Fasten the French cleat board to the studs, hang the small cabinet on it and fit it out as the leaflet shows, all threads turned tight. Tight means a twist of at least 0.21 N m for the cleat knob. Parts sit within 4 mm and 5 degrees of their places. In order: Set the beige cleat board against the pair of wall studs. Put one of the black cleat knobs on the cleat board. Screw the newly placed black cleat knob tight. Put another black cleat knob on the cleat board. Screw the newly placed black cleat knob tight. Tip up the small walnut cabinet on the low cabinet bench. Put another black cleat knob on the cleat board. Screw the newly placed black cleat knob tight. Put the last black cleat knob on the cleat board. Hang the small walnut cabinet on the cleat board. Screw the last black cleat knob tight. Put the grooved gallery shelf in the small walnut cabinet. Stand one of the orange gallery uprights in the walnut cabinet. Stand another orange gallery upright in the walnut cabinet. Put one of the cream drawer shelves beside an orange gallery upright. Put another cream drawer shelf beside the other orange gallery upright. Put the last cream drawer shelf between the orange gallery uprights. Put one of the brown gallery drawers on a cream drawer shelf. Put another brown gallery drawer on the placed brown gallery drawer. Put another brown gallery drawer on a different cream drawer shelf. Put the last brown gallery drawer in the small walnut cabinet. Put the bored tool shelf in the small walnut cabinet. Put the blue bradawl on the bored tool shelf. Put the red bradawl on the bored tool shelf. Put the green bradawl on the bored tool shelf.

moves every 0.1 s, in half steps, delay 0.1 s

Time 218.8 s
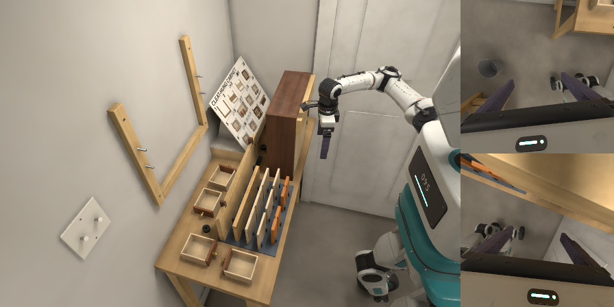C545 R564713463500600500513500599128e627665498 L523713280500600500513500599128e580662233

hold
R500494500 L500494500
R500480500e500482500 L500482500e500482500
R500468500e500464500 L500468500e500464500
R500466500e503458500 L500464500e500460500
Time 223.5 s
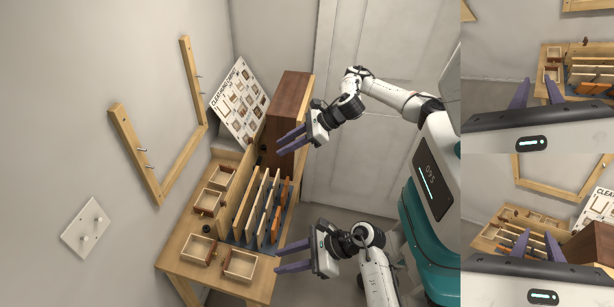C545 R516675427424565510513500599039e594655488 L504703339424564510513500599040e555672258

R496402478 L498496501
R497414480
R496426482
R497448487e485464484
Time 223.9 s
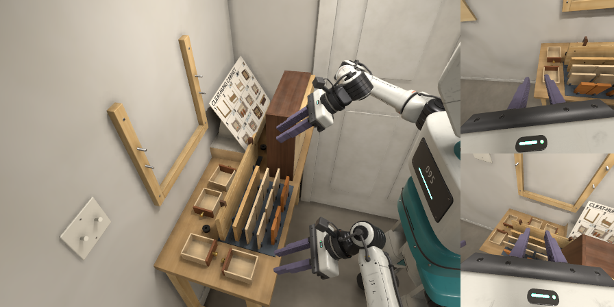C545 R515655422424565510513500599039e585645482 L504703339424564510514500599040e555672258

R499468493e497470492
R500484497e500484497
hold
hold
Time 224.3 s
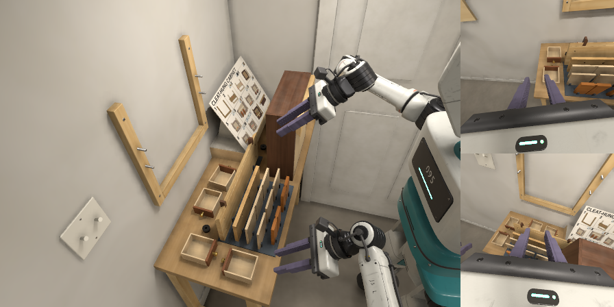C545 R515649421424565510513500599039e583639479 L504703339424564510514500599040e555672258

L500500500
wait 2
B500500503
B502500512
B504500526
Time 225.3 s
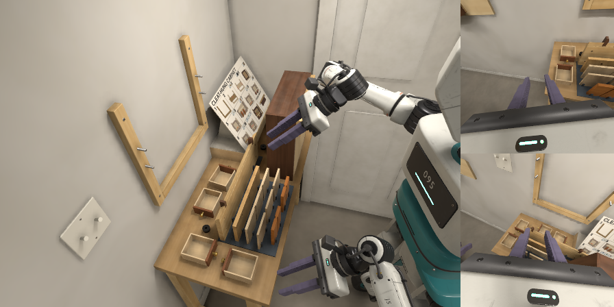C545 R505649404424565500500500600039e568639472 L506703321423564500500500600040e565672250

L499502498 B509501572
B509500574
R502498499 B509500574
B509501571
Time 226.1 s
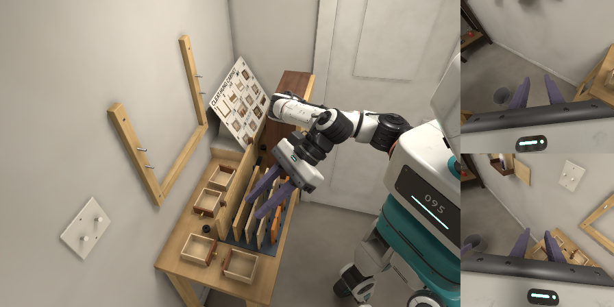C545 R491649347430565470460500592039e520639434 L524703271430564469459500591040e608672230

L500500502 B503500523
R500500502 L498500502
R498500504 B506500494
R500500504 L498498502 B517500477
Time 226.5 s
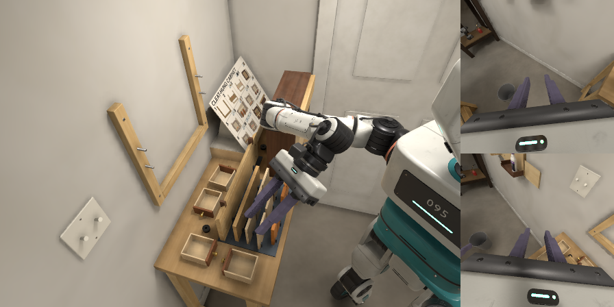C545 R490649339432565466455500589039e513639425 L528703265432564465454500589040e616672228

R498502502 L496500502500502500500 B530499460
B540498446
B547498438
R498500502 L498500502 B549497435
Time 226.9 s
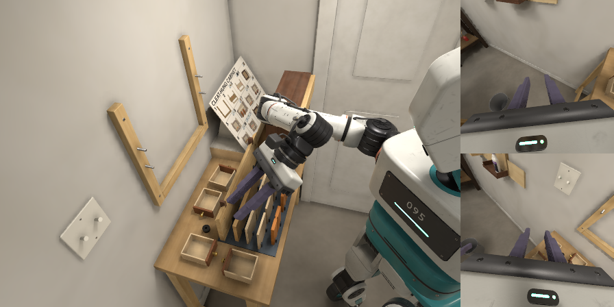C545 R477649352428564475467500594039e511639433 L504703274427564475467500594040e592672225

B547497437
B541498444
B531499456
L504498499500500500500 B519499473
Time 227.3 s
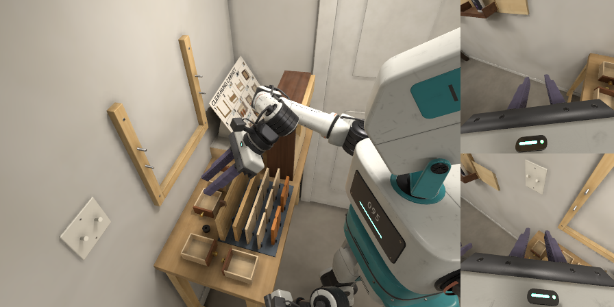C545 R459649372425565488484500599039e508639446 L472703290424564488485500599040e549672227

B507499488
R503498497 L504498498 B500500491
R503498497 L503498497 B497500480
L500500500 B496500464
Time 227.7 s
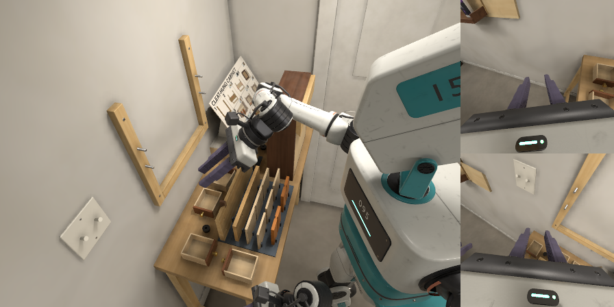C545 R458649377424565492489500599039e509639450 L467703296424564492490500599040e537672229

R500500504 B495500451
R501500506 B495501441
B494501433
L500500500 B494501428
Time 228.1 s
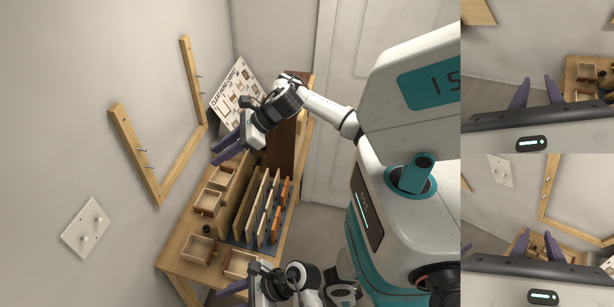C545 R467649398424564504505500600039e526639460 L463703316423564504505500600040e523672238

R501500502 B494500427
B494500429
B494500433
B494501441
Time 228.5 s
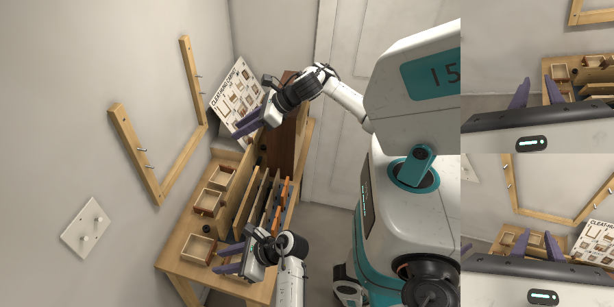C545 R484649425426564520527500596039e556640472 L462703345426564520527500596040e504672255

B495500451
B497500464
R498500499 B498500478
R497500498 L498500499 B499500491
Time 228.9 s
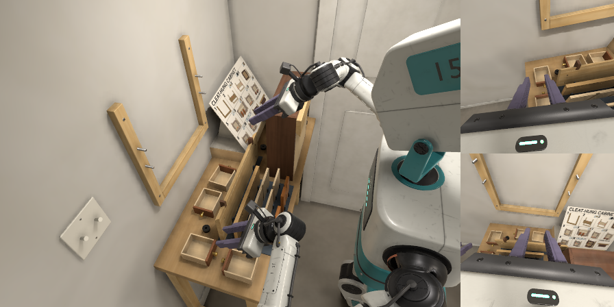C545 R498649438430564530539500592039e577640476 L465703363430564530539500592040e493672270

R496500495 L499500494
L500500497
hold
hold
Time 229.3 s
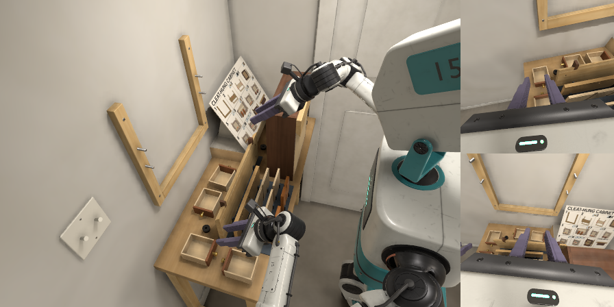C545 R498649438430565531540500592039e579639476 L465703363430564531540500592040e492672271

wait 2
E509499
E529497
E549495
E554495
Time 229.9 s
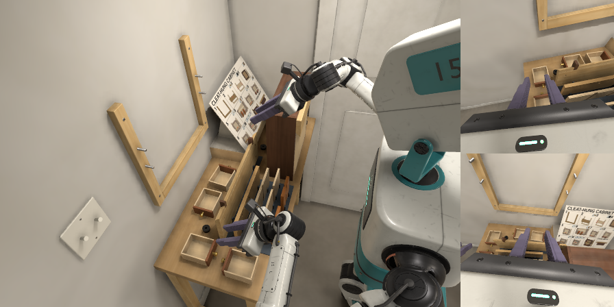C545 R498649438430565531540500592039e579639476 L465703363430564531540500592040e492672271

E539496
hold
hold
hold
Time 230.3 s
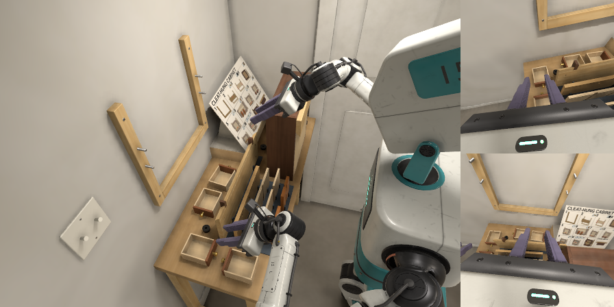C545 R498649438430565531540500592039e579639476 L465703363430564531540500592040e492672271

hold
hold
hold
R497512503500500503500 L499506508501498504500
R495526504501500504500 L497514518504498507500
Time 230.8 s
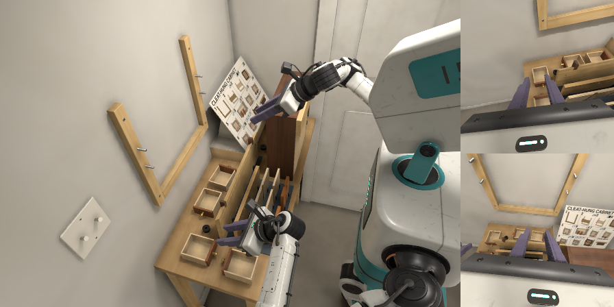C545 R498649439430564531540500592039e579639476 L465703363429564531540500592040e492672271

R494546508501498507500 L497522537506498513500
R490562513501498510500 L497526555508496519500
R487580519500498513500 L503526574510496523500
R486590520500498516500 L508524586511496525500e504542591
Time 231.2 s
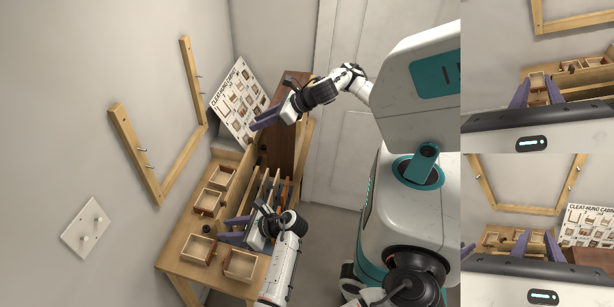C545 R496660441426560531539502592039e583646478 L464708373422554532538500593040e492678279

R486594520502498517500 L514520590508496522500e507534600
R487594519502498517500 L519514589506496519500e512530600
R486596517502498517500 L522510581505498515500e517524588
R484594519502498517500 L520508570506498510500e519516571
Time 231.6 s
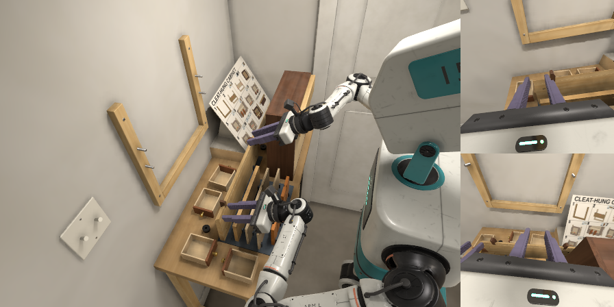C545 R493681445419550530538506592039e594659481 L467712392414539532535501594040e494686300

R486594520503498516500 L515506548504500507500
R487592519502498514500 L510504531501500504500
R487584516502498514500e525536495 L505502515
R490570516500498513500
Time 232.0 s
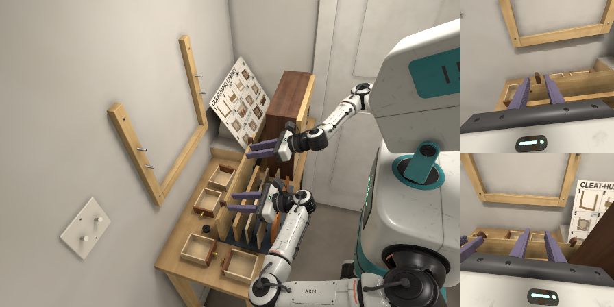C545 R490701449413540530536509593039e602670481 L470713402411534532534500594040e497689312

R493550511501498510500
R497532505
R497516503
R498504501500500500500
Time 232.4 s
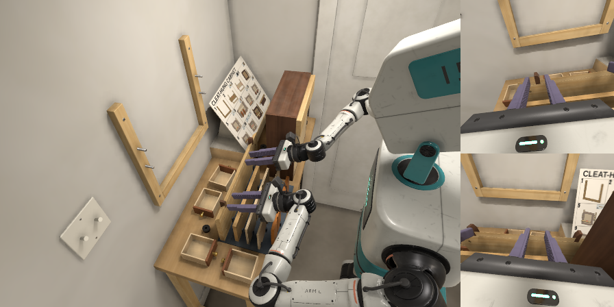C545 R488711451411534529534510593039e605675480 L470713402412534532534500594040e497689313

hold
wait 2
L494502502
L485504505
L481508506
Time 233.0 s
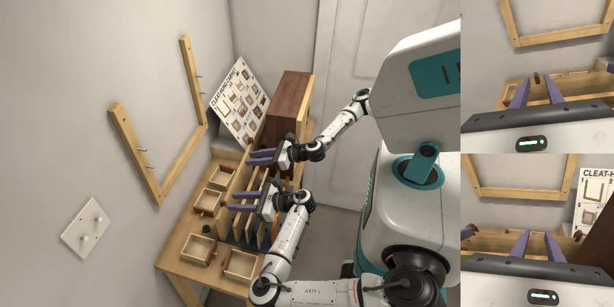C545 R488711451411534529534510593039e605676479 L470713402412534532534500594040e497689312

L477508507
L477508507501502502500
L477508507
L481508506
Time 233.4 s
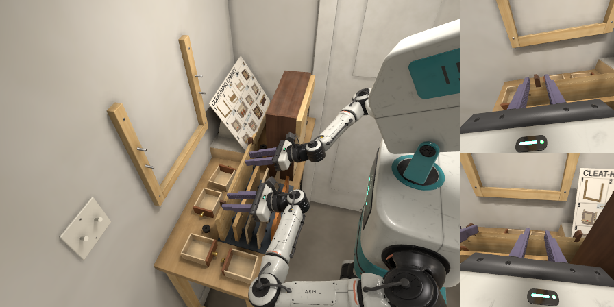C545 R488711451411534529534510593039e605676479 L466715403412534532534500594040e497689312

L485506507
L493504504
L498502501
hold
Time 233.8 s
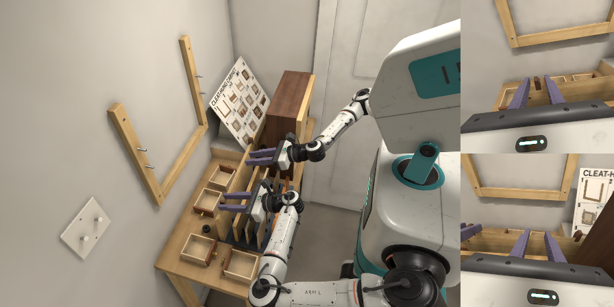C545 R488711451411534529534510593039e605676479 L462716404412533533535500594040e497689312

L500500500500500500460
L500500500
hold
hold
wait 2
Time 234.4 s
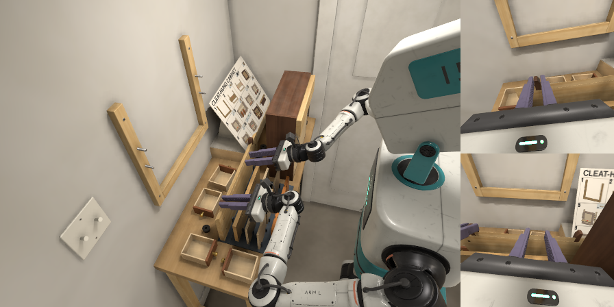C545 R488711451411534529534510593039e605676479 L462716404412533533535500594019e497689311

hold
hold
L500498500e497492503
L501496502
L501492504497500500500
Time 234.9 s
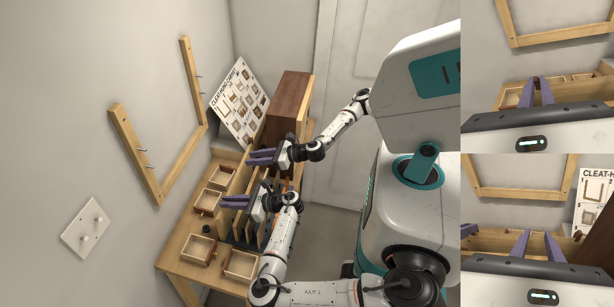C545 R488711451411534529534510593039e605675479 L462716404412533533535500594016e497689312

L504484507496500501500
L503478510494500502500
L503476510494500502500
L505476512494500502500
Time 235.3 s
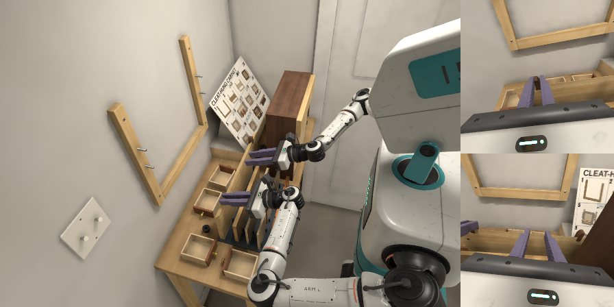C545 R488711451411534529534510593039e605675479 L462713406411534531534503594016e496687314

L506476510493502504500
L504476507
L503478503494500502500
L499482496
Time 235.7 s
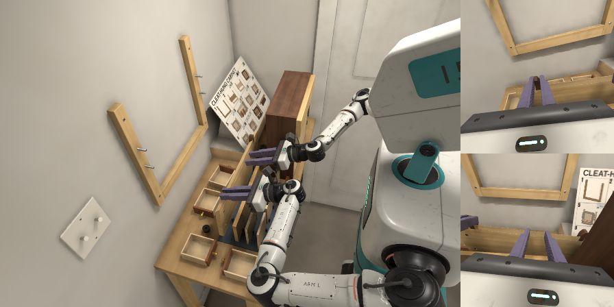C545 R488712451411534529534510593039e605675479 L463708408411534530534508594016e496685317

L494486484497502503500
L489490472e485488473
L487494464498500501500
L486496459
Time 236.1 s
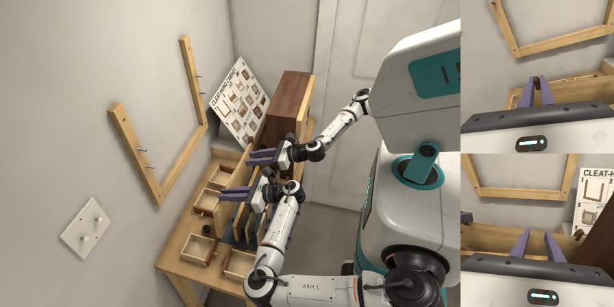C545 R488712451411534529534510593039e605676479 L462706404411534530535510593016e495683315

L486498459
L485498461
L485498461
L485498458e492492457
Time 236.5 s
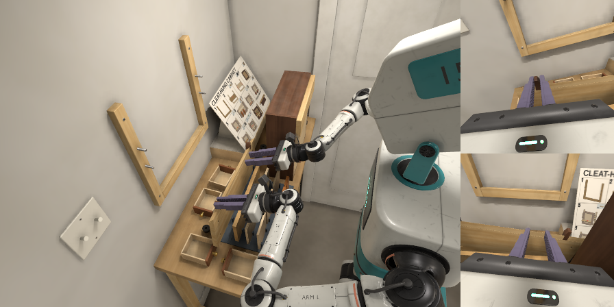C545 R488711451411534529534510593039e605676479 L458706395411534530535510593016e492683306

L485498458500498503500e493490458
L486498459e495492460
L486498459e496494459
L485500458e498494457
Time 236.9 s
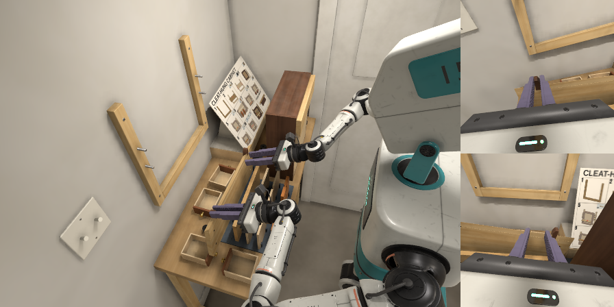C545 R488711451411534529534510593039e605675479 L456706387410533530535510593016e491681297

L483502459
L485504461
L487504464
L489502472
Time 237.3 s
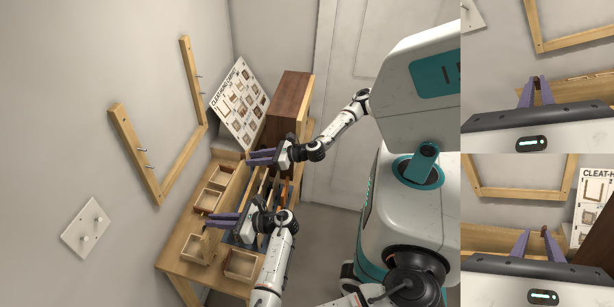C545 R488711451411534529534510593039e605676479 L452705379410533530535509593016e491680287

L492502481
L495502488
L498502494
hold
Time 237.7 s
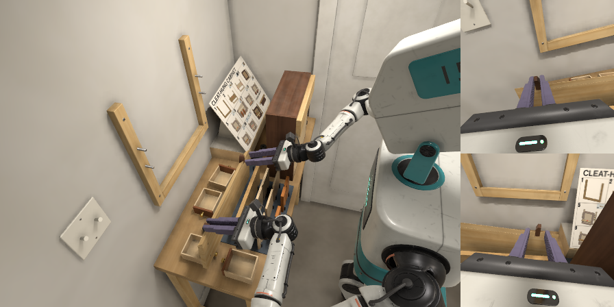C545 R488711451411534529534510593039e605676479 L451706375410533530534509593016e492680282

L497500497
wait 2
R494500502
R488500505501500502500
R482500507503500500500
R480502507
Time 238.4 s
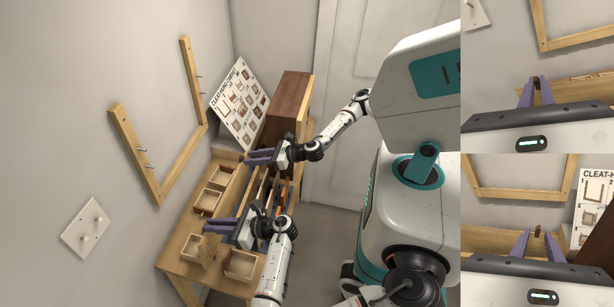C545 R487712452410534529534510594039e605676479 L451706375410533530534509593016e492680282

R475502508503502500500
R478502508503502500500
R482500507
R485502507
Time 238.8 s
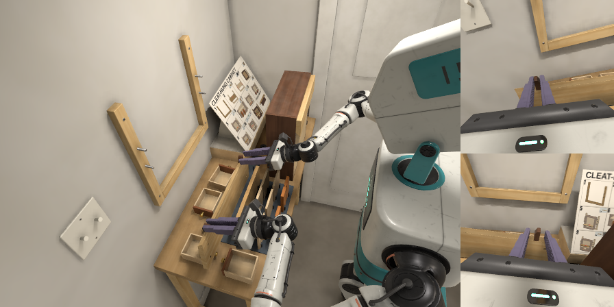C545 R482712454411533530535508593039e601677478 L451705374410533529534509594016e492680282

R490502506
hold
hold
R498502501502502499460
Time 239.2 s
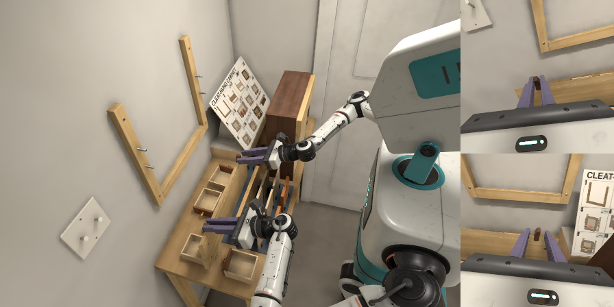C545 R480712454411533530535508593039e600677478 L451705375410533529533509594016e491680283

hold
hold
hold
R500500503
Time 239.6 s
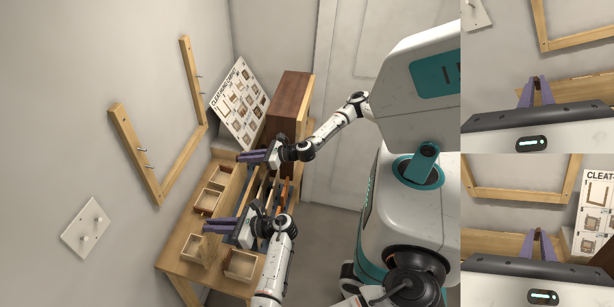C545 R480712454411533531535508593015e600677478 L451705375410533529533509594016e491680283

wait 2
R498498501
R498496501503500500500 L500502497497502500500
R499490498504500499500 L499500496
R497484497506500498500 L499496493499502498500
R497476497506500498500 L499494493502502499500
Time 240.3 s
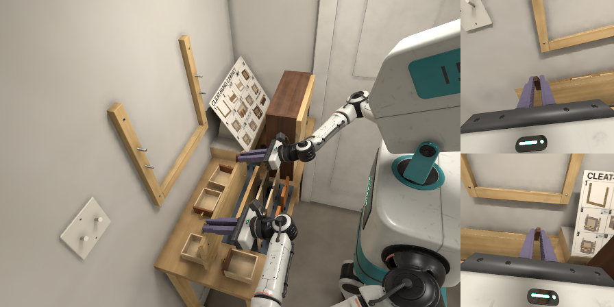C545 R480712454411533531535507593015e599677478 L451706374410533529533508594016e492680282

R497470497507500499500e489486502 L501490492503502500500
R497470497508500501500e486484502 L501488492503502500500
R496466495507500499500e489488502 L499484493
R496458498506500500500e491488502 L500474494500502500500
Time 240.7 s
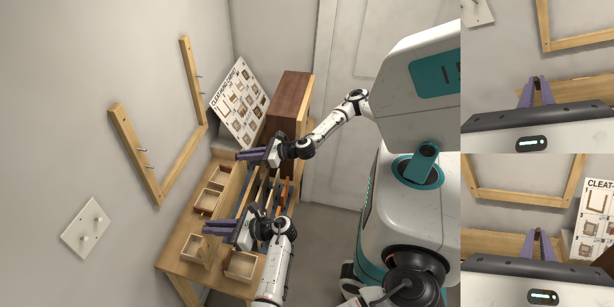C545 R480707452411534531534503594015e597675479 L450705372411534530533504594016e492679280

R497448500506500500500e491484502 L499458496
R498438501e491474505 L500446497498502501500
R497430503 L500436500e487464498
R497426503 L500430500
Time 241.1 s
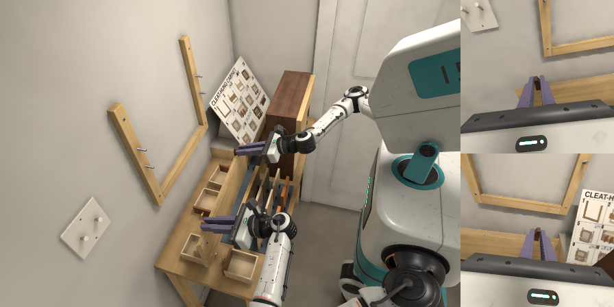C545 R479700452412535532534501594015e596671480 L450699372411535530533502594016e491676279

R495424504 L498426501
R494424505 L496426501
R492422507 L494428502
R490424506 L493428504e490462503
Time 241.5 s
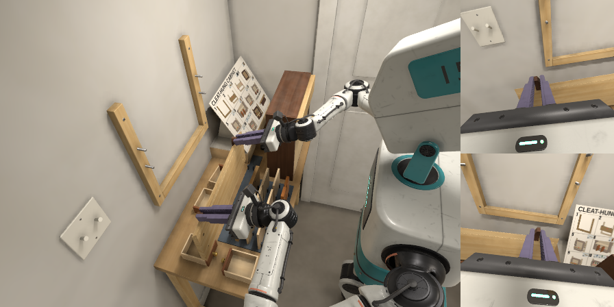C545 R479685452412535531534501594015e594665481 L450685372411535530533502594016e489669280

R488424508 L490428503e491458508
R488424508 L490428503e492460507
R489424509 L491428505e494462508
R490426513 L491430511e493464511
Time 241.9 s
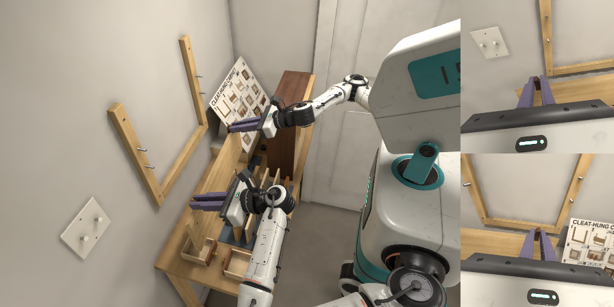C545 R476669453412535531534501594015e591659481 L447668373411535530533502595016e487661282

R490428519 L490432516
R492432528 L492438525
R492436536 L493440532
R492438543 L495442541
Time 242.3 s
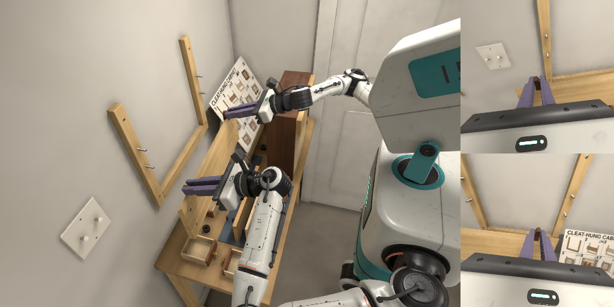C545 R474656455412535531534501594015e589653481 L445656375411535530533502594016e485654287

R494440548 L497444545
R495440549e510474502 L495444546e501462544
R495440549 L495444546e504460544
R496440548 L495444546e505466543
